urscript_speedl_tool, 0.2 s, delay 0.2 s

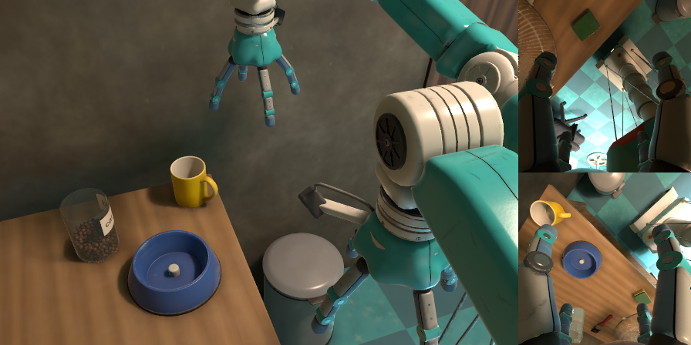R -9 472 722, 0 100 0, 33 0 -95, 126, tips 0 -73 123, 72 0 123, 0 72 123, -72 0 123. L 126 436 291, 0 100 0, -33 0 95, 126, tips 0 73 123, 73 0 123, 0 -73 123, -73 0 123. Camera 839, 0 67 75, 100 1 0

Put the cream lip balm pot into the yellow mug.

speedl(in_tool([-0.043, 0.008, 0.037, 0.00, 0.00, 0.00]), a=5) # right
rq_move(33) # right
set_thumb([0.000, 0.056, 0.000]) # right
set_index([-0.056, 0.000, 0.000]) # right
set_middle([0.000, -0.056, 0.000]) # right
set_ring([0.056, 0.000, 0.000]) # right
speedl(in_tool([0.000, 0.000, 0.000, 0.00, 0.00, 0.00]), a=5) # left
rq_move(0) # left
set_thumb([0.000, 0.000, 0.000]) # left
set_index([0.000, 0.000, 0.000]) # left
set_middle([0.000, 0.000, 0.000]) # left
set_ring([0.000, 0.000, 0.000]) # left
